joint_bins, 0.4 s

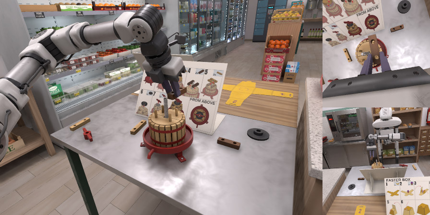R joints -37 110 73 117 90 92 -80, 695 -177 239, 44 0 -90, -4 -100 -2, 21. Torso joints 581. Camera 241 -484 449, 71 56 -43, 59 -80 -7

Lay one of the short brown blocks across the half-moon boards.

126 121 147 141 145 121 105 20 128
